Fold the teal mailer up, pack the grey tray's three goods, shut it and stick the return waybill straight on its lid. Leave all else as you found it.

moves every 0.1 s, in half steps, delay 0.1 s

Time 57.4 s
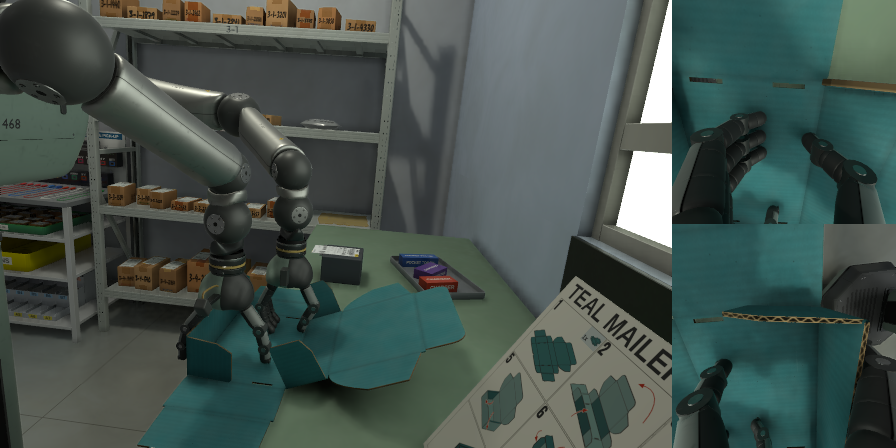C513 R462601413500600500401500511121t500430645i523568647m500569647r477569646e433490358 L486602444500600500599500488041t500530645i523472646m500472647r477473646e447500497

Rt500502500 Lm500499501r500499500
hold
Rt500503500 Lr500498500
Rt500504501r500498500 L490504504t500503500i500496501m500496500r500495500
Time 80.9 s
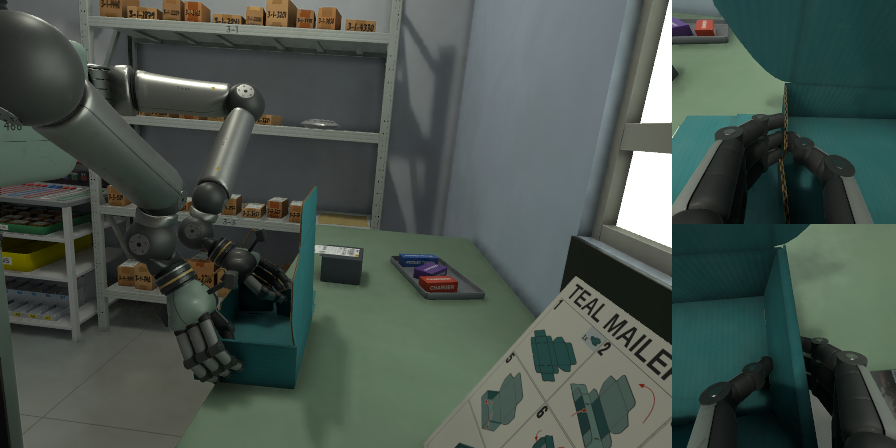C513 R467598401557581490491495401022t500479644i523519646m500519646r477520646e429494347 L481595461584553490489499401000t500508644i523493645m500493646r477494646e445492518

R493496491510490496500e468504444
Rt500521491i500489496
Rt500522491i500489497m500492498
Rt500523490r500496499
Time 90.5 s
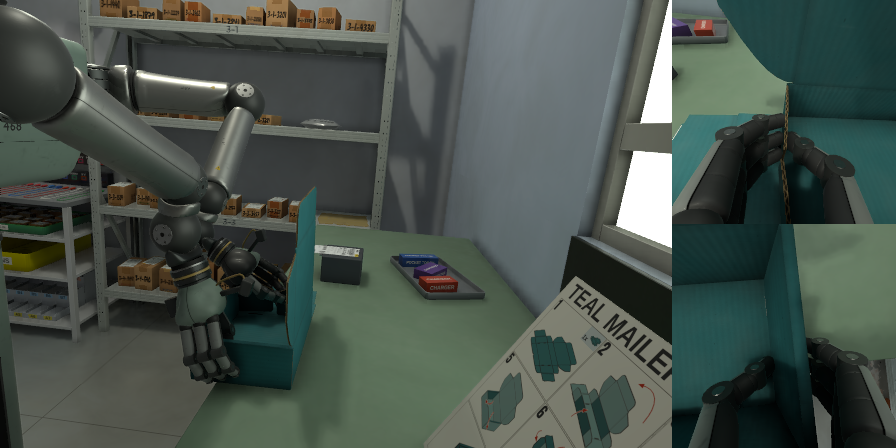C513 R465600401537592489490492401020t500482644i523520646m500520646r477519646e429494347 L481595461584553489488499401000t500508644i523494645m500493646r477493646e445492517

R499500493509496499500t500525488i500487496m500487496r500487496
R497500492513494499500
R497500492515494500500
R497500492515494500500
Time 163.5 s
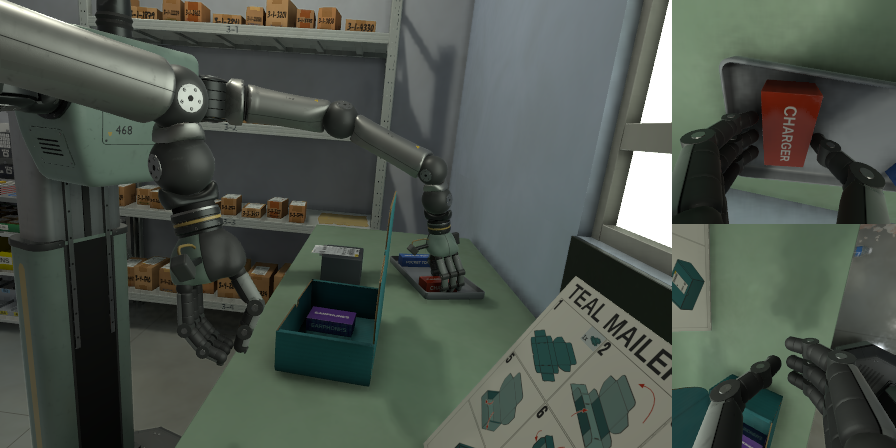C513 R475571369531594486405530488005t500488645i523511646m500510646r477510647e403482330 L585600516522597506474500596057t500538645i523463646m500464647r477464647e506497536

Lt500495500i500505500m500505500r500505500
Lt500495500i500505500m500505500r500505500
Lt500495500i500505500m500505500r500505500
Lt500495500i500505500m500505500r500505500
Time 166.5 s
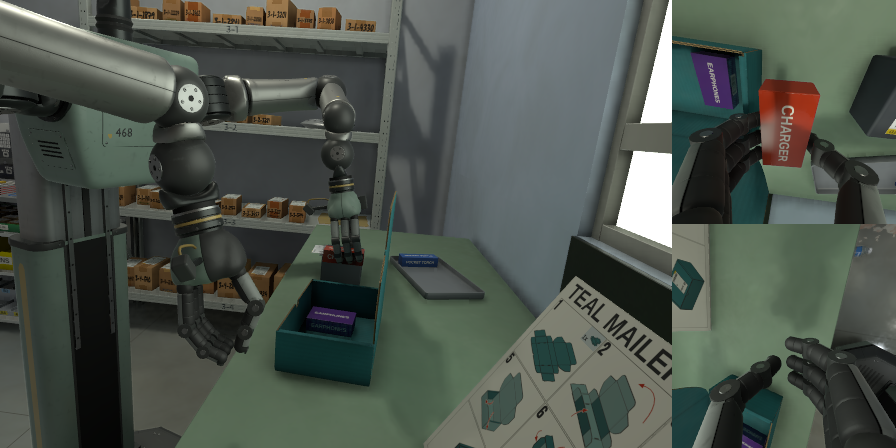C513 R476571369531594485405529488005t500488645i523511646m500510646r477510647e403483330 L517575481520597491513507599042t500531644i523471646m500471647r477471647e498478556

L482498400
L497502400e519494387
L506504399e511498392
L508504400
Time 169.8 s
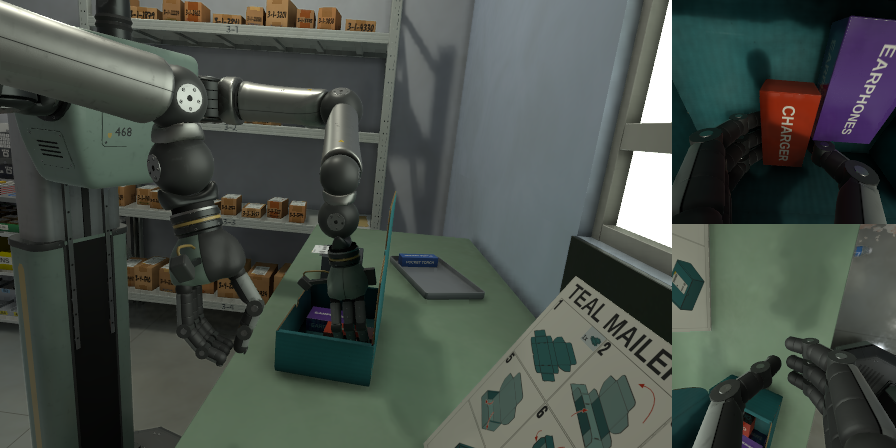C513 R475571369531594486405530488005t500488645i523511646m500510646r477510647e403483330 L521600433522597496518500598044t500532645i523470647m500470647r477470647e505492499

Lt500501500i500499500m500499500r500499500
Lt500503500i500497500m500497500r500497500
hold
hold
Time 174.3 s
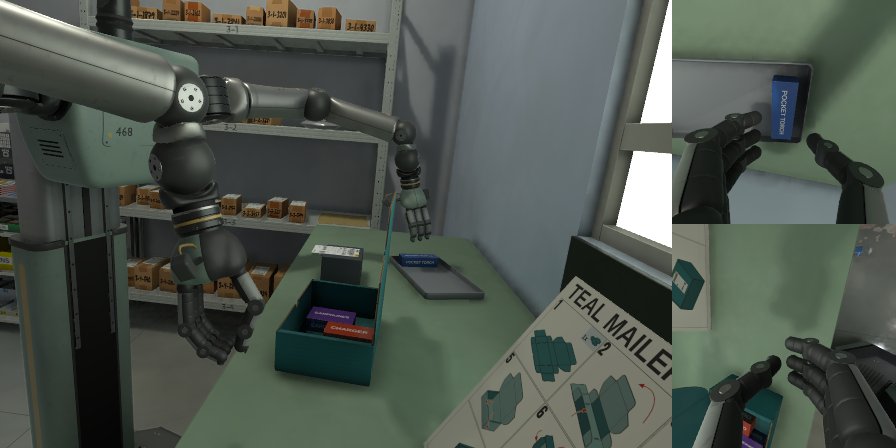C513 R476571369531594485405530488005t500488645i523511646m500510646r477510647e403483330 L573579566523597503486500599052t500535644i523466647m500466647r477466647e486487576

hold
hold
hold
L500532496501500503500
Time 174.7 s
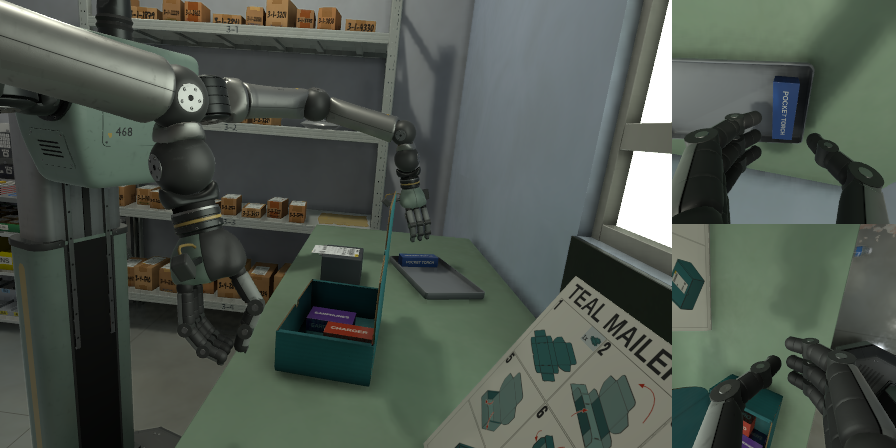C513 R475571369531594485405530488005t500488645i523511646m500510646r477510647e403483330 L572579566523597503486500599052t500535644i523466647m500466647r477466647e486487576

L500564494
L500570494
L501558496
L501548498
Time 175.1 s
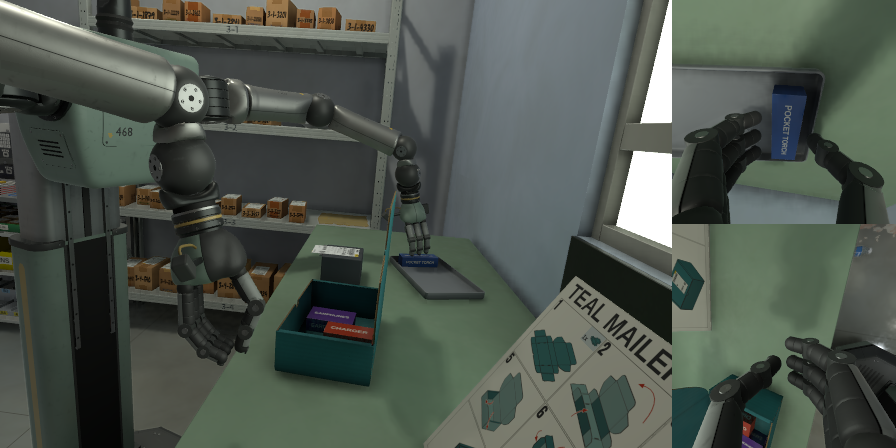C513 R476571369531594485405529488005t500488645i523511646m500510646r477510647e403483330 L573592565521598504486500599052t500535644i523466647m500466647r477466647e489491572

L498538499
L498522499
hold
hold
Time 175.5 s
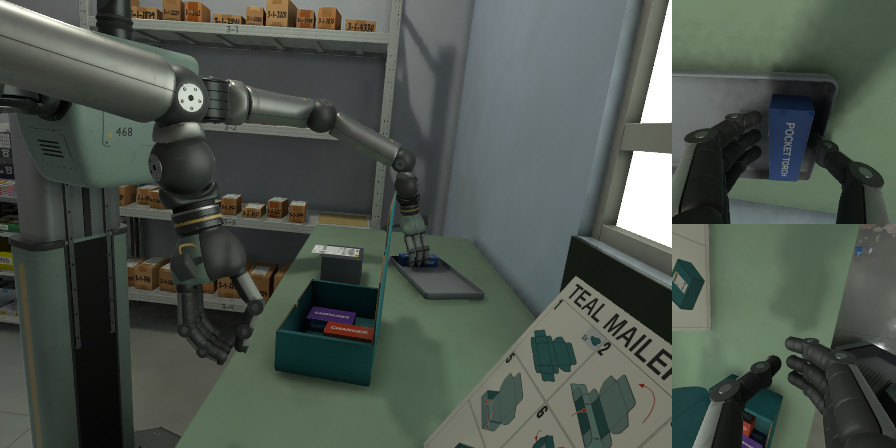C513 R475571369531594485405530488005t500488645i523511646m500510646r477510647e403483330 L574599565522598503486500599052t500535644i523466647m500466647r477466647e491495570

Lt500501501
hold
hold
hold
L497496501
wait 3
Lt500496500i500503500m500504500r500504500
L496496499t500495500i500505500m500506500r500505500
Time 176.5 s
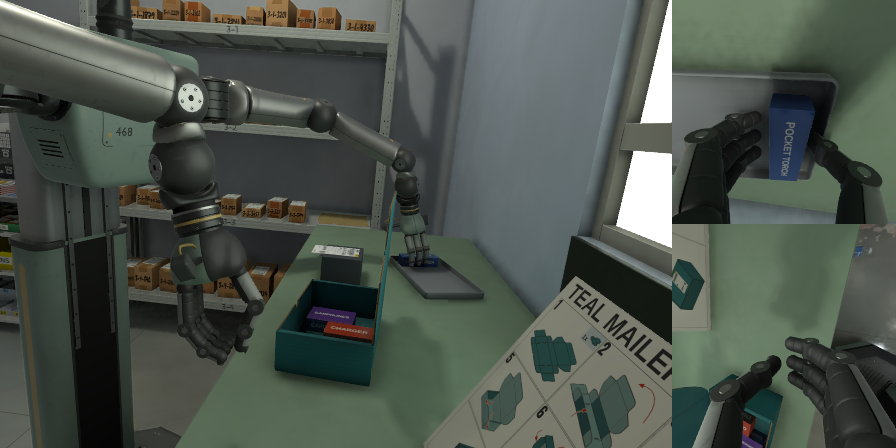C513 R476571369531594485405530488005t500488645i523511646m500510646r477510647e403483330 L574599565522598503486500599052t500535645i523466647m500466647r477466647e491495570

Lt500495500i500505500r500505500
Lt500495500i500505500m500506500r500505500
Lt500494500i500505500m500506500r500505500
Lt500494500i500505500m500506500r500506500
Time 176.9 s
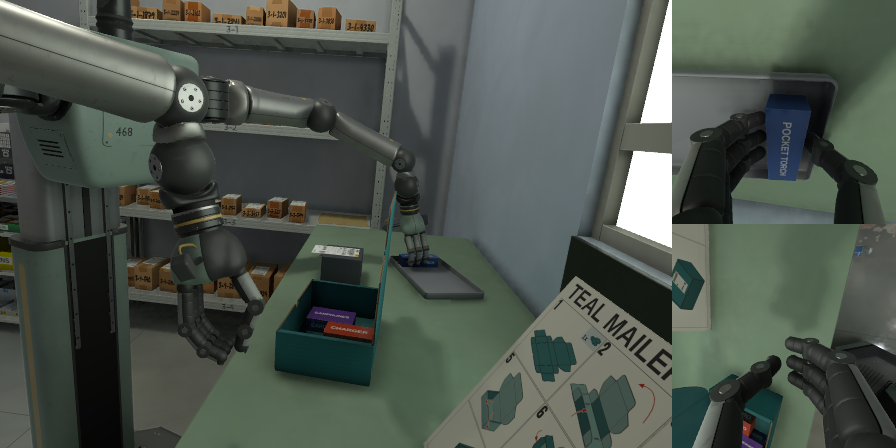C513 R476571369531594485405530488005t500488645i523511646m500510646r477510647e403483330 L573599565522598503486500599040t500530645i523472647m500473647r477472647e491495570

Lt500499500i500505500m500502500r500505500
Lt500498499i500501499m500502499r500501499
Lt500493498i500502499m500504499r500502499
Lt500488497i500504499m500506499r500504499
Lt500485496i500506499m500507498r500506499
hold
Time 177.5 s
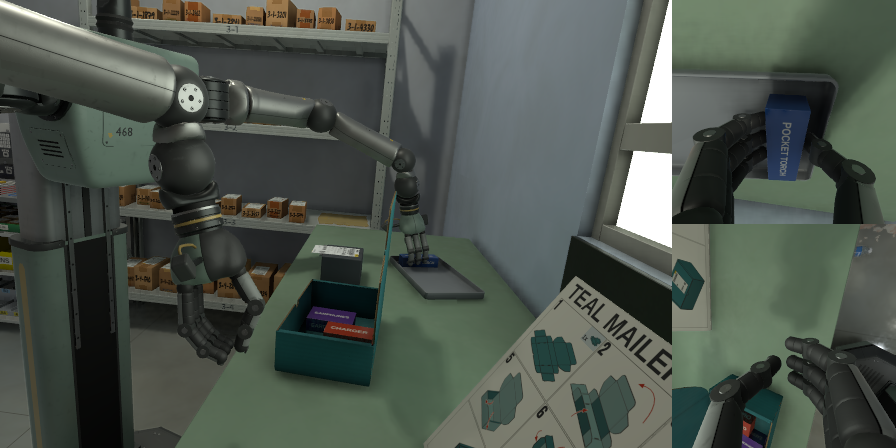C513 R476571369531594485405530488005t500488645i523511646m500510646r477510647e403483330 L574599565522598503486500599035t500528645i523474646m500475647r477475647e491495570

L498480499t500487496r500506498
L498450499i500507498m500508498
L496422494r500507498
L494408483497500503500e497460503
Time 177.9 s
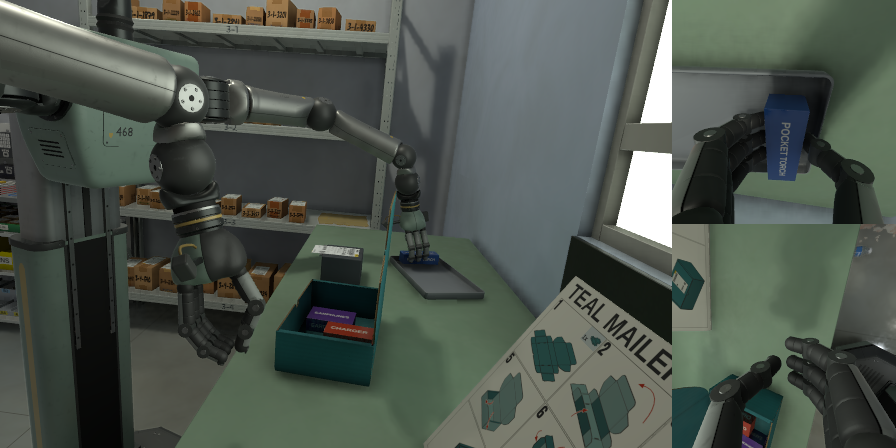C513 R476571369531594485405529488005t500488645i523511646m500510646r477510647e403483330 L574594565522598503486500599034t500527645i523474647m500475647r477475647e490493571

L487418458491500507500
L476444430485500511500
L461466413482500512500
L445474416483502510500
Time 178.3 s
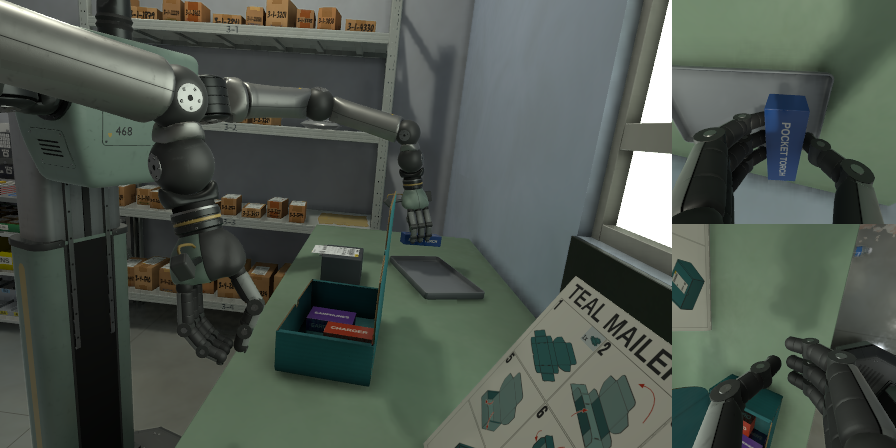C513 R475571369531594485405530488005t500488645i523511646m500510646r477510647e403483330 L571578556517598497486506599034t500527645i523475646m500475647r477475646e489486572

L432474423486502509500
L425476429488504508500
L420478429490504504500
L418482431493506501500e475498525
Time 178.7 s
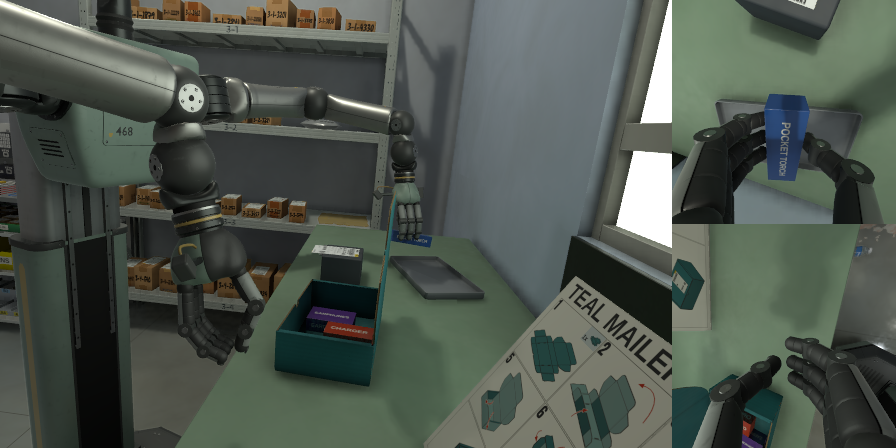C513 R475571369531594485405530488005t500488645i523511646m500510646r477510647e403483330 L558573538510598486487516598034t500527645i523475646m500475647r477475646e484486577

L420486431496506500500
L420486429498508499500
L419490429500508500500
L422492426501510498500
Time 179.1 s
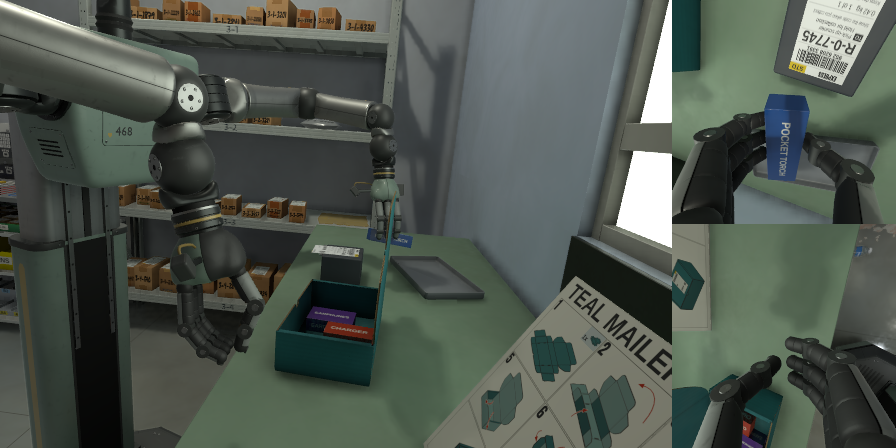C513 R475571369531594485405530488005t500488645i523511646m500510646r477510647e403483330 L541570523510598482491519598034t500527645i523475646m500475647r477475646e479486583

L425494423504510495500
L429496420505512493500e527482470
L437498415507512492500e543476451
L443500411510512491500
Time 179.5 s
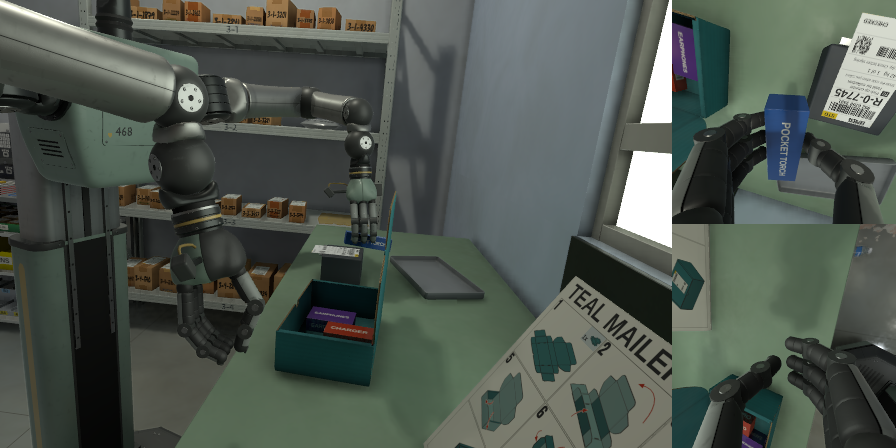C513 R475571369531594485405530488005t500488645i523511646m500510646r477510647e403483330 L525570506512598484500516599034t500527645i523475646m500475647r477475646e482484580

L450506405510514491500
L459510402510514491500
L469512399512514492500e566478373
L476512398513514490500e556468354
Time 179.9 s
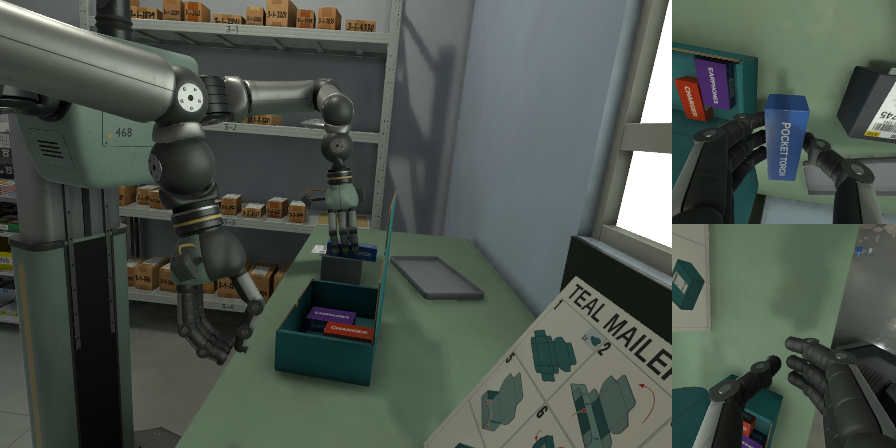C513 R476571369531594485405530488005t500488645i523511646m500510646r477510647e403483330 L514571485517598491510508599034t500527645i523475646m500475647r477475646e495480561

L480510395509510493500e540464350
L481504398e523478371
L478502399501502498500e514494383
L475502400e508506389
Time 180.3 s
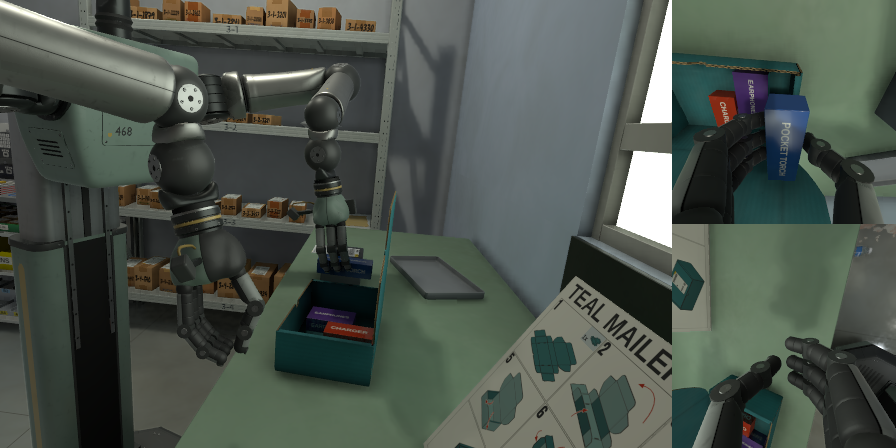C513 R475571369531594486405530488005t500488645i523511646m500510646r477510647e403483330 L511574462522598496517500599034t500527645i523475646m500475647r477475646e505473531

L477500400e499506394
L477500400e488490394
L476500398e478480392
L476500398e473492395
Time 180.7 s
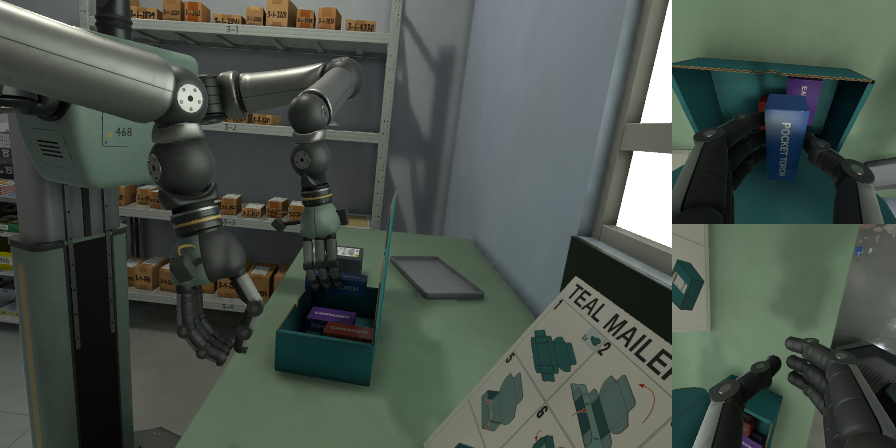C513 R475571369531594486405530488005t500488645i523511646m500510646r477510647e403483330 L506575439522597497518499598034t500527645i523475646m500475647r477475646e505473506

L483500424
L490498466
L499498497497500501500
L500498506
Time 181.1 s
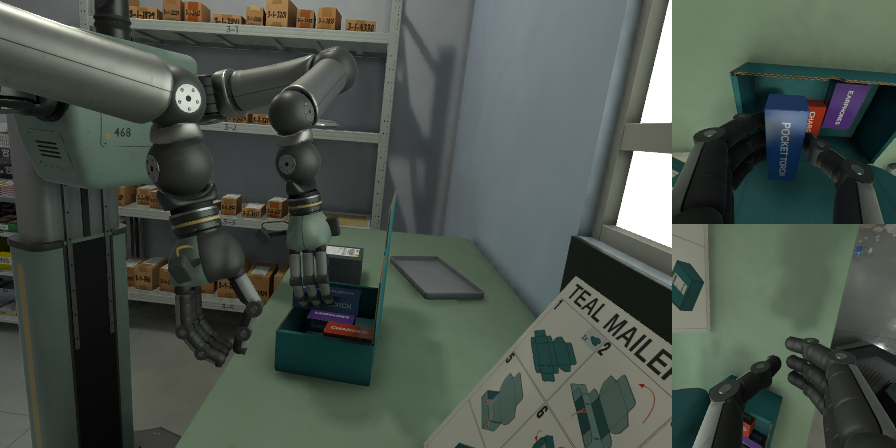C513 R475571368531594486405530488005t500488645i523511646m500510646r477510647e403483330 L502575422522597497518499598034t500527645i523475646m500475647r477475646e500472490

hold
hold
hold
L499500504
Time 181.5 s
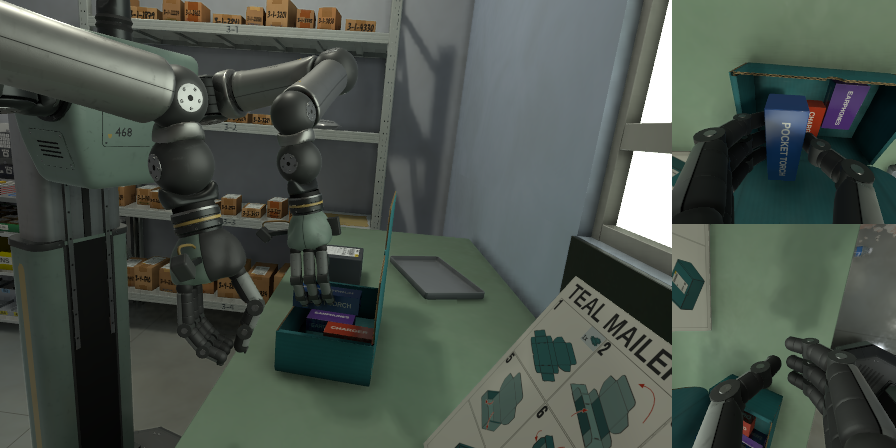C513 R475571369531594486405530488005t500488645i523511646m500510646r477510647e403483330 L503575423522598496518500598034t500527645i523475646m500475647r477475646e500472490

L500500504
hold
hold
hold
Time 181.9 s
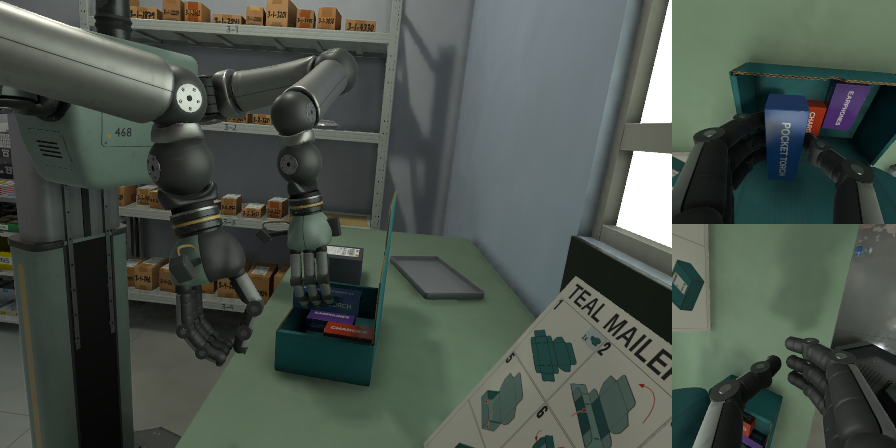C513 R475571369531594486405530488005t500488645i523511646m500510646r477510647e403483330 L503575423522598496518500598034t500527645i523475646m500475647r477475646e501473490

L497534503501500498500
L495568502
L497574503
L499562502e501538487
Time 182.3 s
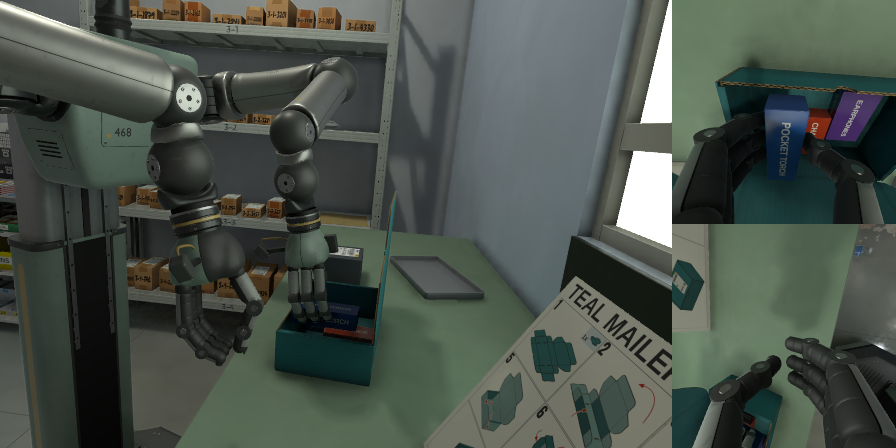C513 R475571369531594486405530488005t500488645i523511646m500510646r477510647e403483330 L502585423522597497518499598034t500527645i523475646m500475647r477475646e501478488

L499552502e499532487
L497544503e499528491
L499534504
L499524504
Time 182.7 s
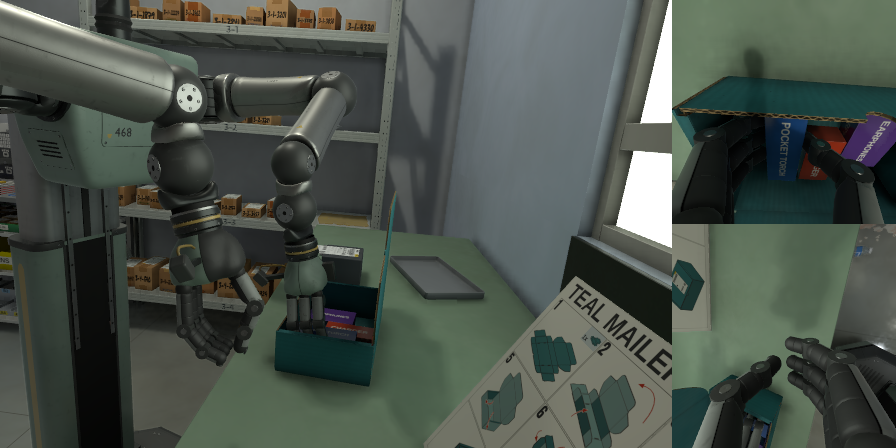C513 R475571369531594486405530488005t500488645i523511646m500510646r477510647e403483330 L502596423522597496518500598034t500527645i523474646m500475647r477475646e501485486

L501512503
hold
hold
L499498504
Lt500491498i500505499m500506498r500505499
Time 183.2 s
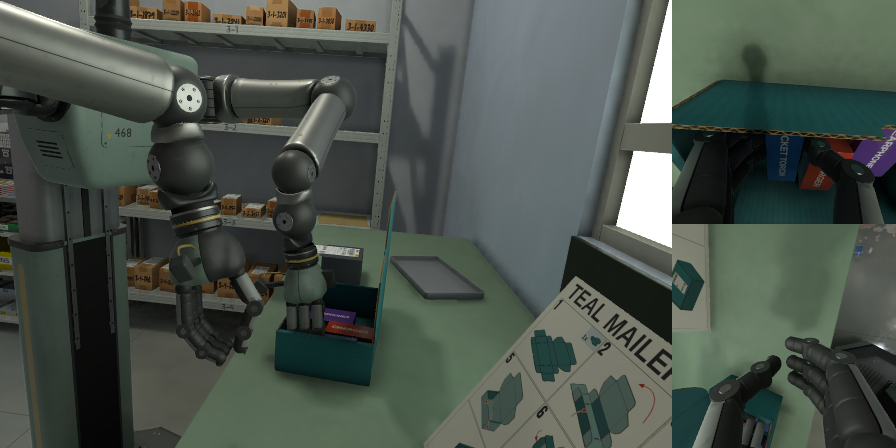C513 R475571369531594486405530488005t500488645i523511646m500510646r477510647e403483330 L502599423523597496518499598034t500527645i523474646m500475647r477475646e501488485

Lt500497500i500502500m500502500r500502500
Lt500501500i500499500m500499500r500499500
hold
Li500499500m500499500r500499500
Lt500501500i500499500m500499500r500499500
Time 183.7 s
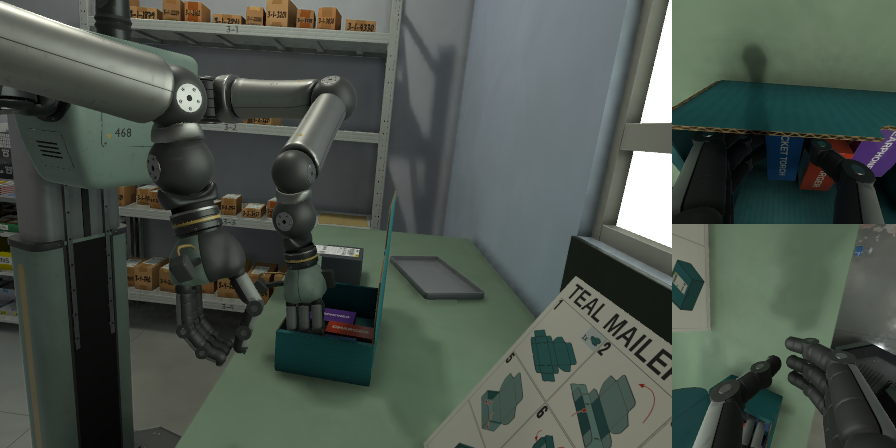C513 R475571369531594486405530488005t500488645i523511646m500510646r477510647e403483330 L502599423522597496518500598038t500529645i523473647m500473647r477474647e501488485

Lt500503500i500497500m500497500r500497500
hold
hold
Lt500503500i500500499
L499494502i500501500
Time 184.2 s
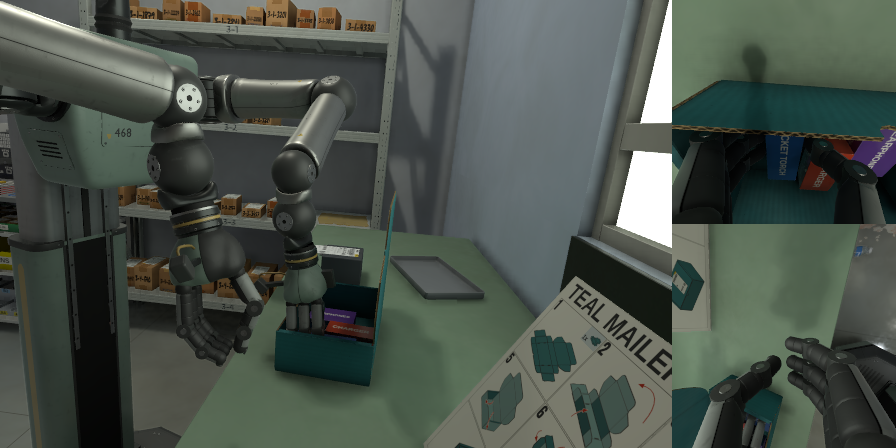C513 R475571369531594486405530488005t500488645i523511646m500510646r477510647e403483330 L502599423522597496518500598042t500530645i523470647m500471647r477471647e501488485

L499474502t500502499
L499450502t500502499
L499426504
L499412504500504500500t500499500
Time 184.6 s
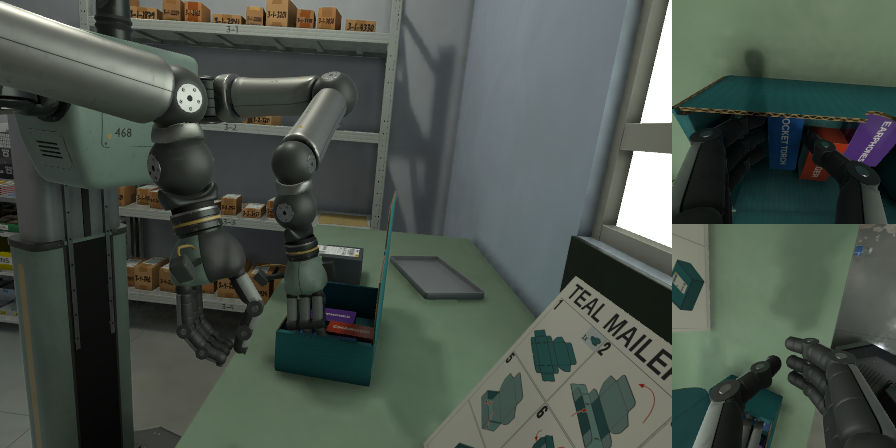C513 R475571369531594486405530488005t500488645i523511646m500510646r477510647e403483330 L502594423523597496518500598044t500532644i523471647m500470647r477471647e501484486

L500422511499520497500i500499500e500444526
L501446520498538495500
L500466526498552495500
L502476527499558493500
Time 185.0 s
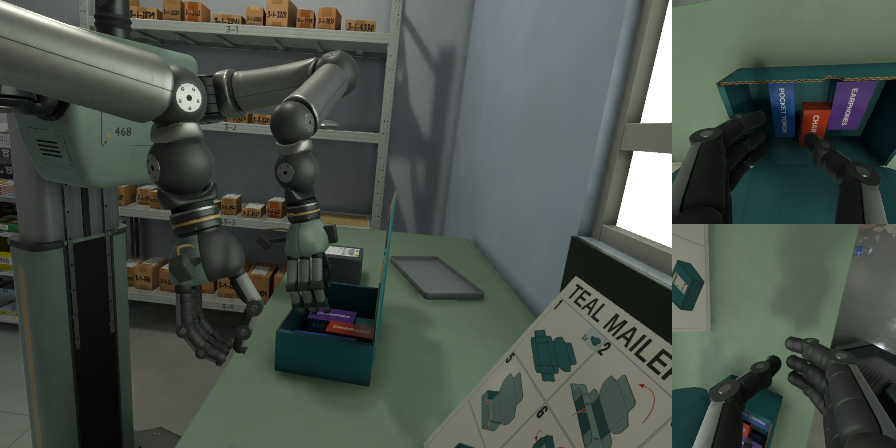C513 R475571369531594486405530488005t500488645i523511646m500510646r477510647e403483330 L502578425524597492533500595044t500532644i523471647m500470647r477471647e502473493

L504480527497562492500
L503480529497564492500e507480569
L503478529497562492500
L502478529499562493500
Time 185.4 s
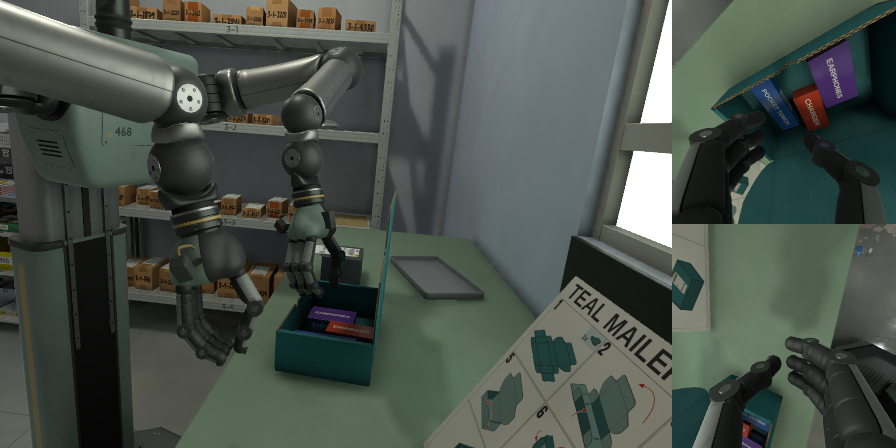C513 R475571369531594486405530488005t500488645i523511646m500510646r477510647e403483330 L503573430522595479571499570043t500531644i523470647m500470647r477471647e504468508

L502478527499564493500
L504480527497564492500
L506478528497564492500e492492568
L504478527497564492500e490490558
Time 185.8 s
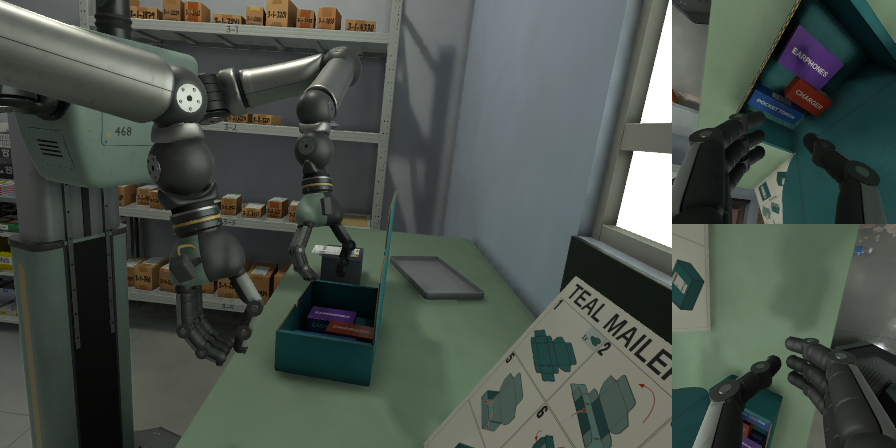C513 R475571369531594486405530488005t500488645i523511646m500510646r477510647e403483330 L504569435515594468595495529043t500531644i523470647m500470647r477471647e504466524

L503478525497562492500
L501480524499558493500
L502488516500536496500
hold
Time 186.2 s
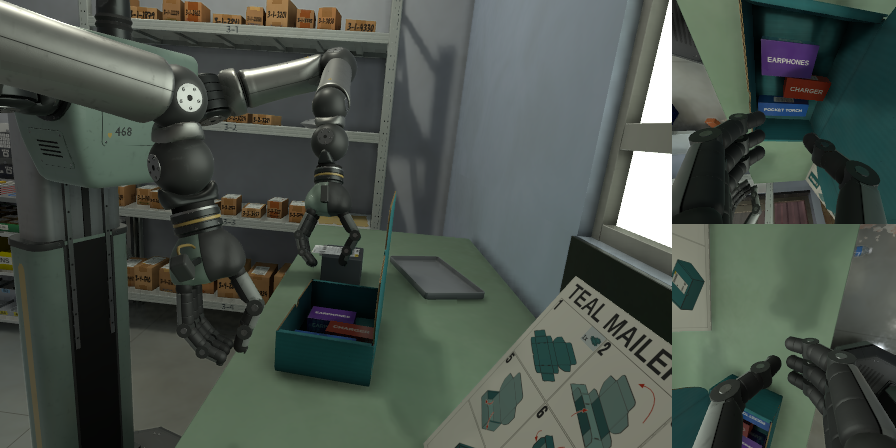C513 R475571369531594486405530488005t500488645i523511646m500510646r477510647e403483330 L505564441503593462598490483043t500531644i523470647m500470647r477471647e501464536

L500498500500502500500
hold
hold
B500500501
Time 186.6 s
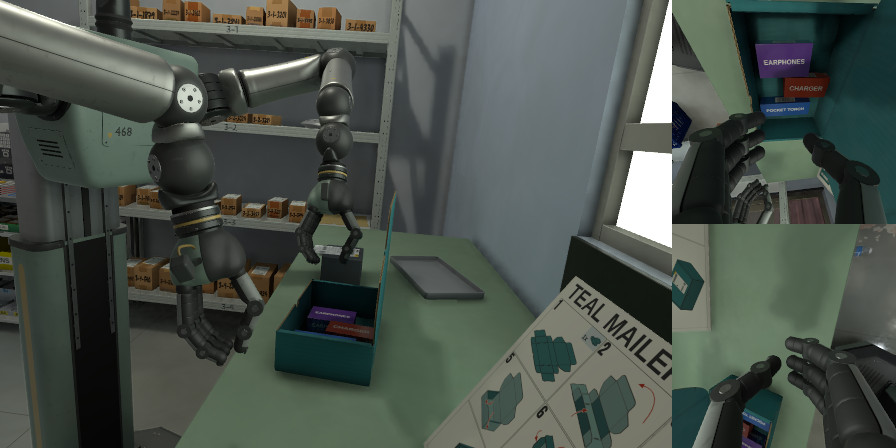C513 R475571369531594486405530488005t500488645i523511646m500510646r477510647e403483330 L505564441502592462597489478043t500531644i523470647m500470647r477471647e501464537

L497500501 B497496511
B492489527
B488482544
B486478555
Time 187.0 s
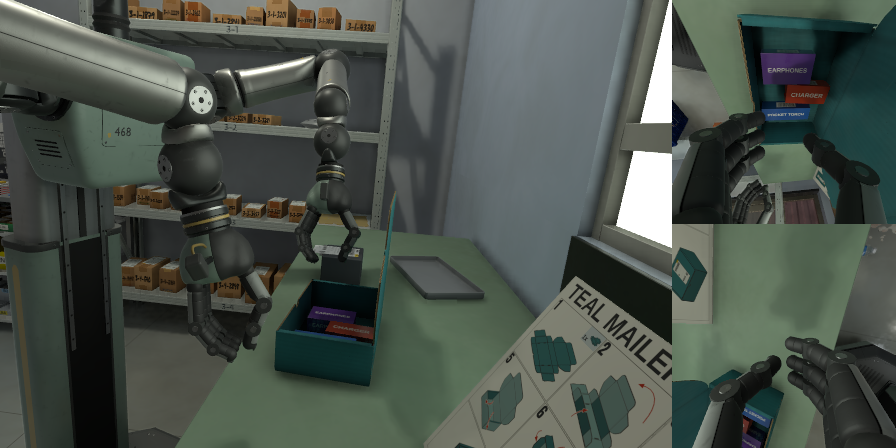C513 R478571373532594487406529482005t500488645i523511646m500510646r477510647e406483330 L504564447503592462598489483043t500531644i523470647m500470647r477471647e496464540

B485477557
L498498499 B486479551
B489484540
B495492521
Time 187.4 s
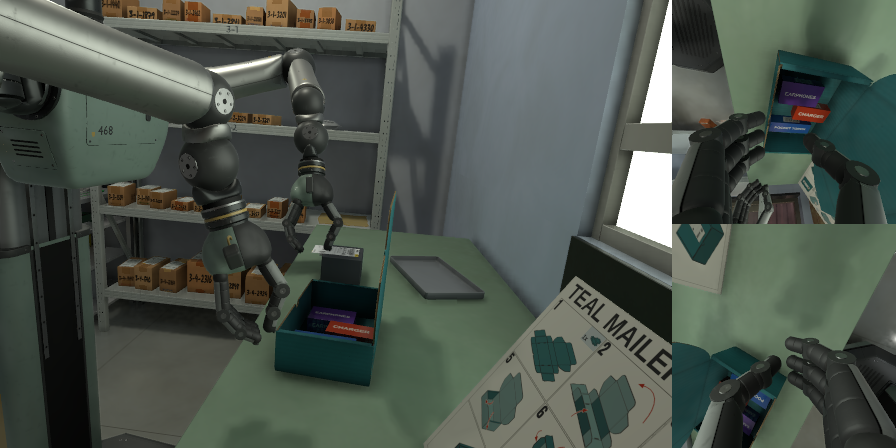C513 R483571383534594493410530467005t500488645i523511646m500510646r477510647e420483330 L496563460510592463599489499043t500531644i523470647m500470647r477471647e474464552

hold
hold
hold
hold
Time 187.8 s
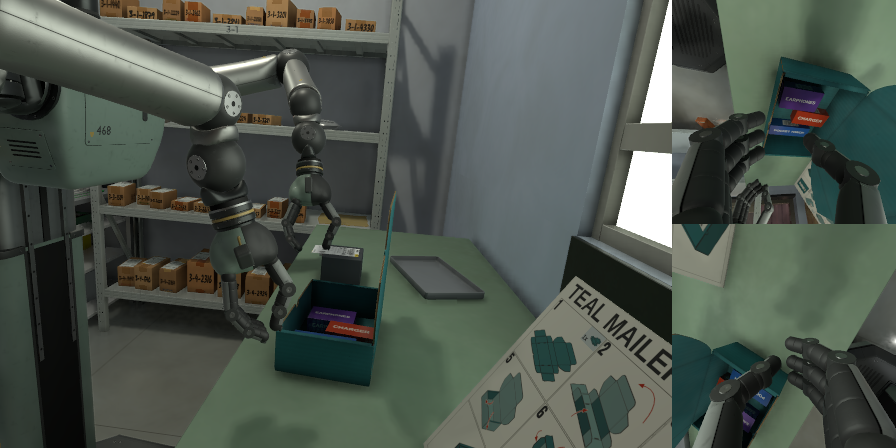C513 R484572385533594493411529466005t500488645i523511646m500510646r477510647e423483330 L496564462510592463599489501043t500531644i523470647m500470647r477471647e469464554

hold
hold
hold
hold
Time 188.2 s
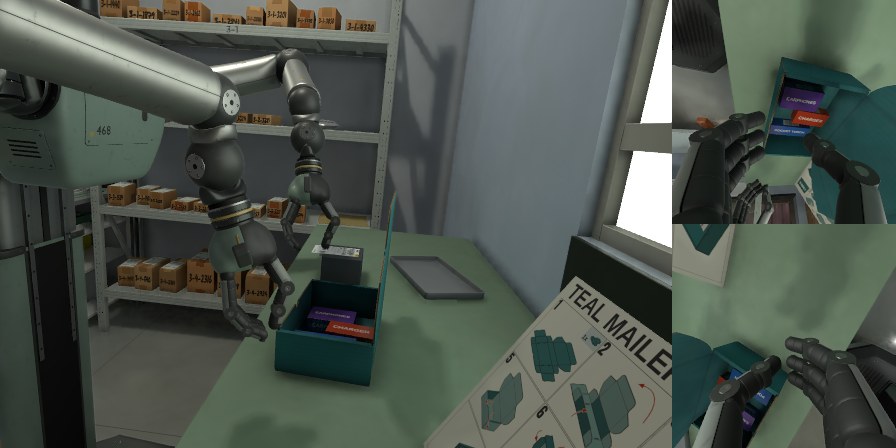C513 R484571385534594493411530465005t500488645i523511646m500510646r477510647e423483330 L495564462511592463599489501043t500531644i523470647m500470647r477471647e469464554

hold
R502494505500502500500r500501500 L497504501499502502500m500502500r500501500
R522468526501508503500t500496500i500504500m500504500r500504500e533458530 L499526504493510506500t500497501i500504500m500505500r500504500
R546440546502516505500t500493500i500507500m500508500r500507500e557420562 L500554504489520511500t500496501i500505500m500506500r500506500
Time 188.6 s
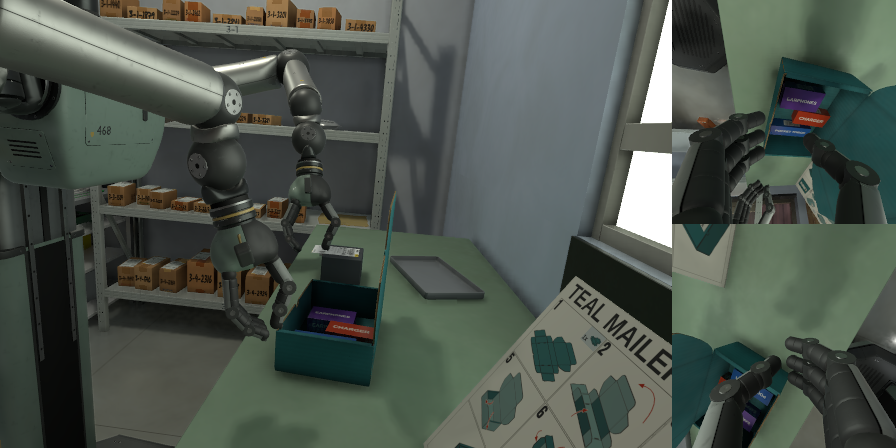C513 R485570385533594493410529467005t500488645i523511646m500510646r477511647e424482330 L495565462509592463600490500042t500531644i523470647m500471647r477471647e469465554

R555426561502520505500t500490500i500510500m500510500r500510500e559410578 L503568510486526514500t500496500i500505500m500505499
R550424563502518505500t500490500i500509500m500510500r500509500e547422577 L504564510486524514500t500498500i500501500m500502500r500501500e512568509
R545422561505516504500e536428577 L500536504492514510500t500493498i500503499m500504499r500503499e508552507
R542422558506516502500e528430576 L496508500t500499500i500501500m500501500r500501500
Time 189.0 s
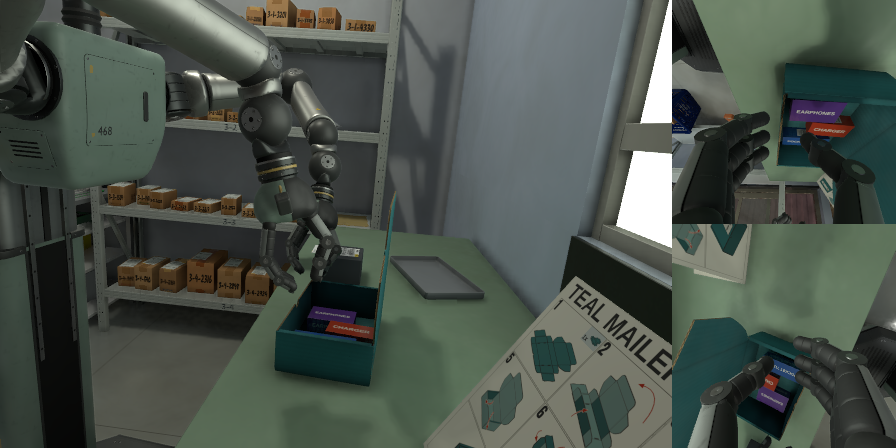C513 R496555398528595491406526480025t500478645i523521646m500521646r477521647e435465345 L496579463493589454599500483034t500528645i523475647m500476647r477476647e471476556

R540420557504518501500i500502500r500502500e523430582 Lt500498500i500501500m500501500r500502500
R542424556504518501500e520446579 L496498499t500493498i500504499m500503499r500504499
R550428559506516500500e520464575 Lt500499500i500501500m500500499r500501500
R555432556506516500500e516464579 Lm500499500r500499500
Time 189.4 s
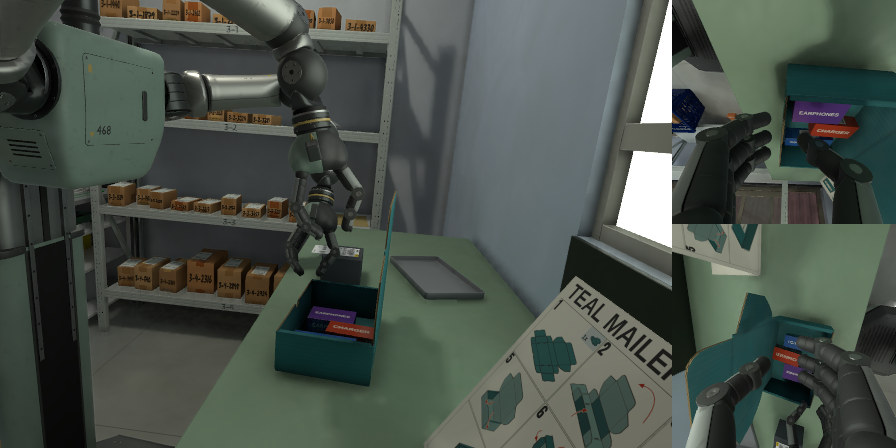C513 R506538411526596491403525494030t500475645i523523646m500523646r477523647e440450363 L495579463492588454598500483026t500523644i523478646m500479646r477479646e471479557

R561436552507518499500e518470585
R569442549510520497500e523490582
R580460538510520497500
R584476527510520496500
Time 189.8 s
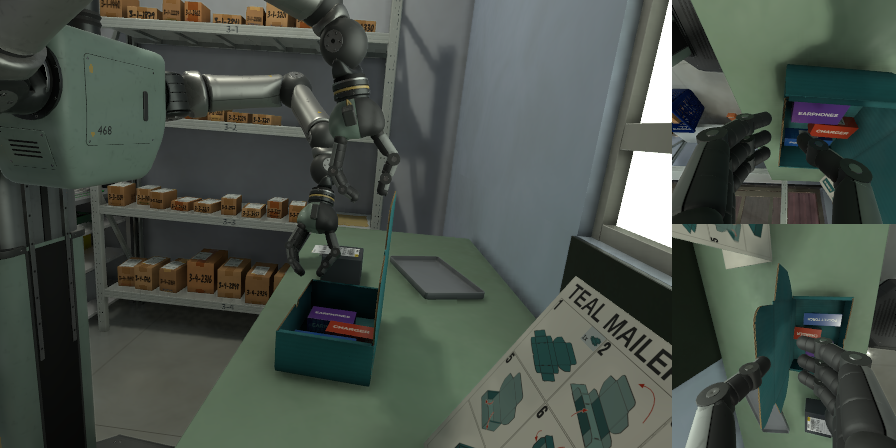C513 R521525423524597494404525509030t500475645i523523646m500523646r477523647e444444380 L496579463492588454598500483029t500524644i523477646m500478646r477478646e472479557

R555490513
hold
R498496495501502498500
hold
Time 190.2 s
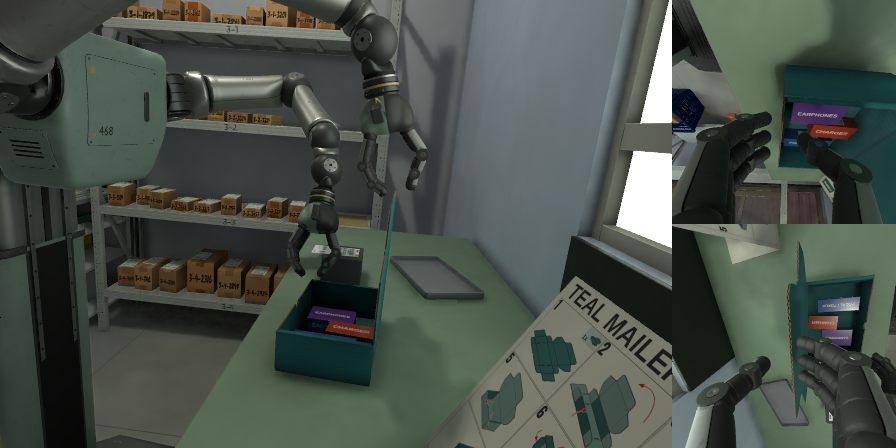C513 R531524426525597495405526517030t500475645i523523646m500523646r477523647e448448391 L496579463492588454598500483029t500524644i523477646m500478646r477477646e471479557

hold
hold
hold
R497500497 L499500497
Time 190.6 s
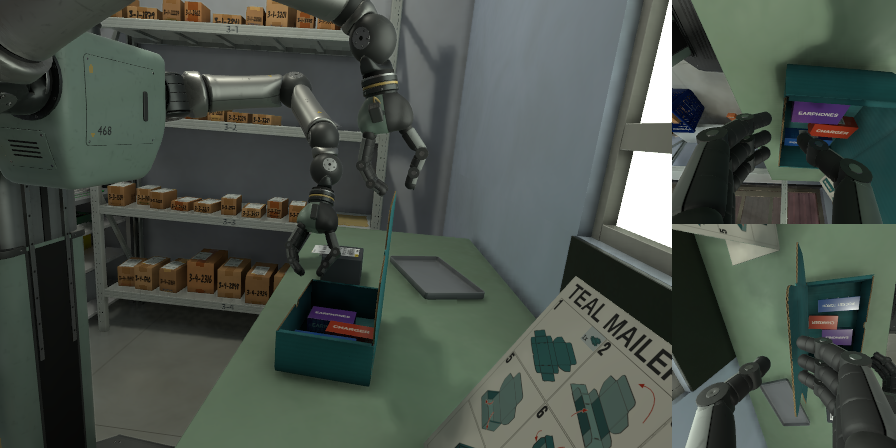C513 R531524426525597495405526518030t500475645i523523646m500523646r477523647e448448391 L496579463492588454598500483029t500524644i523477646m500478646r477477646e471479557

R498500495
hold
hold
hold
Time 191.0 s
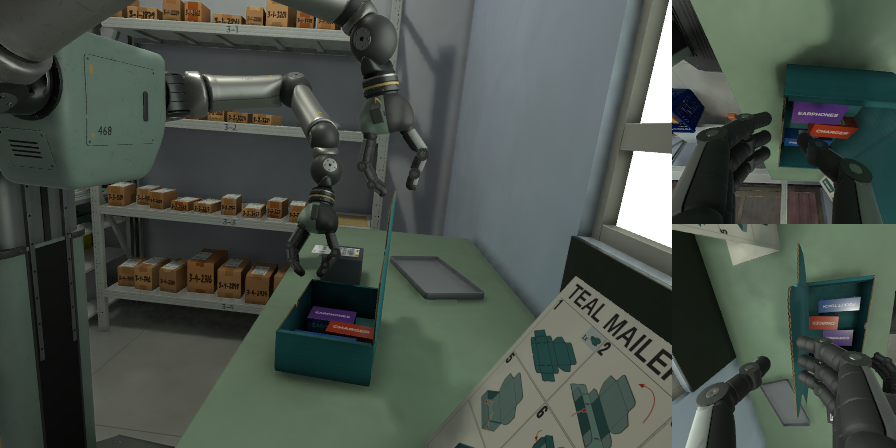C513 R531524426525597495405526518030t500475645i523523646m500523646r477523647e448448391 L496579463492588454598500483029t500524644i523477646m500478646r477477646e472479557

R494520500500498500500 L495522491
R489540500 L491546484
R490550498 L491554479
R492544499501498498500 L492548482
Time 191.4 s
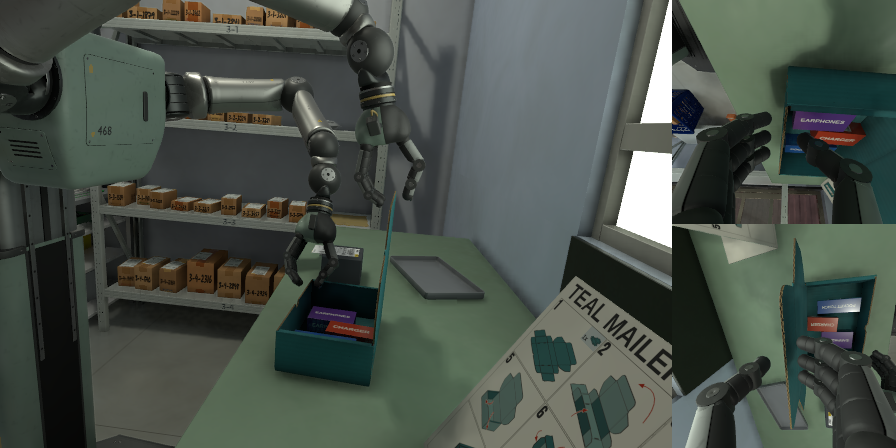C513 R530530426525597495405526517030t500475645i523523646m500523646r477523647e449450389 L495586461492588454598500483029t500524644i523477646m500478646r477477646e473482554

R494526500 L494530489
hold
R496498500 L496498500
hold
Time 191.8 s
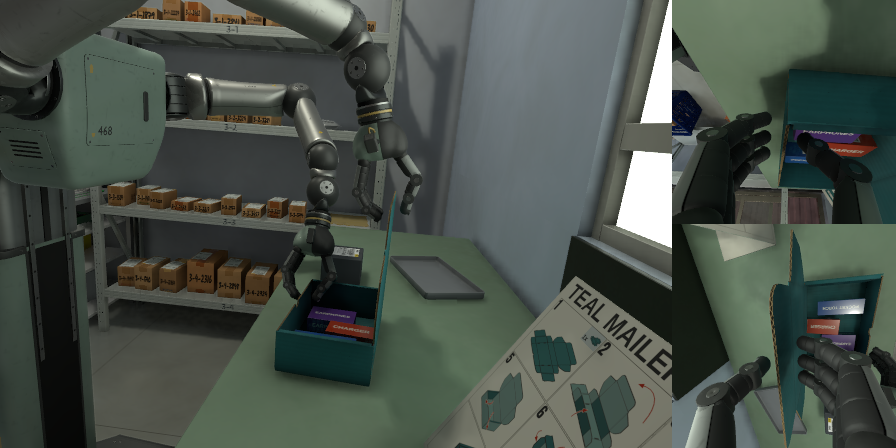C513 R530534426526596496405526516030t500475645i523523646m500523646r477523647e450452387 L494591459492588454598500483029t500524644i523477646m500478646r477477646e475486552

hold
hold
R497498497
hold
